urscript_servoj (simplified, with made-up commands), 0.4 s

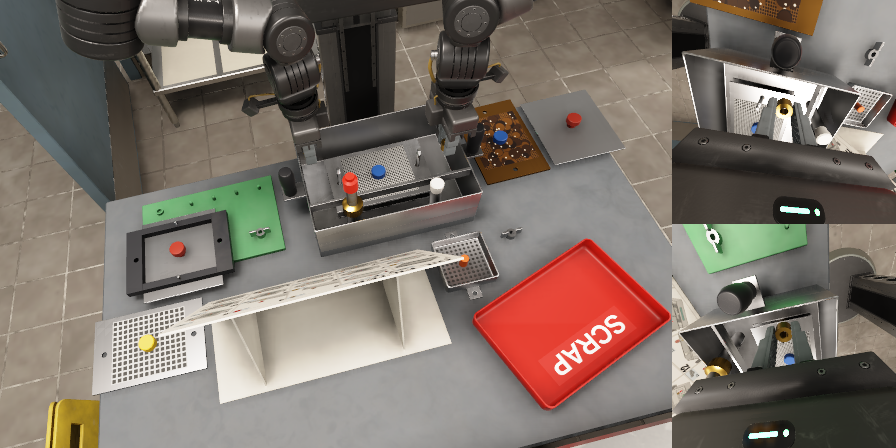R joints 109 24 -113 133 -67 3 102, 392 -173 131, 0 0 -100, -100 -6 0, 21. L joints 108 12 -111 118 -66 7 108, 431 88 133, 0 0 -100, 100 6 0, 21. Torso joints 765. Base. Camera 996 -151 865, -51 0 -86, 16 98 -9
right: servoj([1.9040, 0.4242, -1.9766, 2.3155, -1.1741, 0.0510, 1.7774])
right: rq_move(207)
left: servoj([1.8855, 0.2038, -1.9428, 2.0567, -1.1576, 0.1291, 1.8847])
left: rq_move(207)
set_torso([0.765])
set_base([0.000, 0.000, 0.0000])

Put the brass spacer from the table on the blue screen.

right: servoj([1.8812, 0.2864, -1.9447, 2.2037, -1.1703, 0.0768, 1.8149])
right: rq_move(255)
left: servoj([1.8706, 0.0876, -1.9002, 2.1018, -1.1573, 0.1062, 2.0480])
left: rq_move(255)
set_base([0.000, 0.000, 0.0004])
